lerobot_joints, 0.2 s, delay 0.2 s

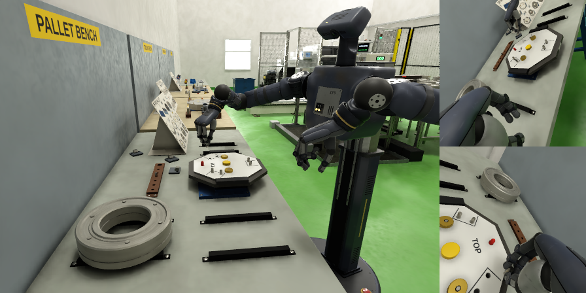R joints 61 48 -55 109 57 -71 30, 569 -170 132, 3 4 -100, 91 41 5, 0, tips 15 41 124, 25 56 126, 6 50 125, -10 43 56, -22 42 51. L joints 74 84 -64 116 108 -66 -25, 442 311 192, 0 0 -100, -57 82 0, 23, tips 15 -28 124, 24 -66 125, 7 -66 125, -10 -40 66, -21 -39 60. Torso joints 689. Base. Camera 910 803 463, -36 -88 -32, -93 38 0
{"right_j1.pos": 60.7, "right_j2.pos": 48.3, "right_j3.pos": -55.3, "right_j4.pos": 109.2, "right_j5.pos": 57.4, "right_j6.pos": -71.2, "right_j7.pos": 29.6, "right_grip.pos": 0, "right_thumb_x.pos": 14.8, "right_thumb_y.pos": 40.6, "right_thumb_z.pos": 124.1, "right_index_x.pos": 24.6, "right_index_y.pos": 56.4, "right_index_z.pos": 125.7, "right_middle_x.pos": 5.7, "right_middle_y.pos": 50.2, "right_middle_z.pos": 124.5, "right_ring_x.pos": -9.9, "right_ring_y.pos": 43.1, "right_ring_z.pos": 56.0, "right_little_x.pos": -22.0, "right_little_y.pos": 41.6, "right_little_z.pos": 50.8, "left_j1.pos": 73.8, "left_j2.pos": 83.5, "left_j3.pos": -63.7, "left_j4.pos": 115.8, "left_j5.pos": 107.8, "left_j6.pos": -65.7, "left_j7.pos": -24.8, "left_grip.pos": 23, "left_thumb_x.pos": 14.6, "left_thumb_y.pos": -28.2, "left_thumb_z.pos": 124.2, "left_index_x.pos": 23.8, "left_index_y.pos": -65.7, "left_index_z.pos": 125.0, "left_middle_x.pos": 6.6, "left_middle_y.pos": -65.8, "left_middle_z.pos": 124.9, "left_ring_x.pos": -9.7, "left_ring_y.pos": -40.2, "left_ring_z.pos": 66.0, "left_little_x.pos": -21.5, "left_little_y.pos": -39.4, "left_little_z.pos": 59.7, "t1.pos": 689.0, "forward.pos": 0.0, "left.pos": 0.0, "turn_left.pos": 0.0}

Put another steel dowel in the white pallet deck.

{"right_j1.pos": 55.0, "right_j2.pos": 52.0, "right_j3.pos": -55.6, "right_j4.pos": 115.9, "right_j5.pos": 56.6, "right_j6.pos": -67.3, "right_j7.pos": 28.9, "right_grip.pos": 0, "right_thumb_x.pos": 16.6, "right_thumb_y.pos": 47.1, "right_thumb_z.pos": 122.0, "right_index_x.pos": 22.6, "right_index_y.pos": 49.5, "right_index_z.pos": 123.0, "right_middle_x.pos": 6.2, "right_middle_y.pos": 49.7, "right_middle_z.pos": 125.0, "right_ring_x.pos": -10.0, "right_ring_y.pos": 43.3, "right_ring_z.pos": 55.8, "right_little_x.pos": -21.7, "right_little_y.pos": 41.5, "right_little_z.pos": 50.8, "left_j1.pos": 73.8, "left_j2.pos": 83.6, "left_j3.pos": -63.7, "left_j4.pos": 115.9, "left_j5.pos": 107.8, "left_j6.pos": -65.7, "left_j7.pos": -24.8, "left_grip.pos": 24, "left_thumb_x.pos": 14.6, "left_thumb_y.pos": -28.2, "left_thumb_z.pos": 124.3, "left_index_x.pos": 23.9, "left_index_y.pos": -66.2, "left_index_z.pos": 125.1, "left_middle_x.pos": 6.6, "left_middle_y.pos": -65.8, "left_middle_z.pos": 124.9, "left_ring_x.pos": -9.7, "left_ring_y.pos": -40.2, "left_ring_z.pos": 65.3, "left_little_x.pos": -21.0, "left_little_y.pos": -39.5, "left_little_z.pos": 59.6, "t1.pos": 689.1, "forward.pos": 0.0, "left.pos": 0.0, "turn_left.pos": 0.0}
